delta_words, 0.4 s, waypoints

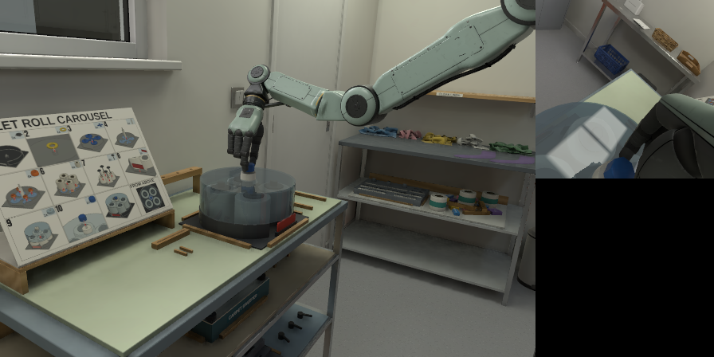R -42 282 1138, 0 100 0, -36 0 -93, 19, tips 19 28 148, 20 80 150, 8 52 90, -13 49 80. Base. Camera 1342, 1 27 96, 100 -5 0

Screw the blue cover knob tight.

R right 0 cw 3 close 19t501518497i502484496m500499495r500500495 B500500500
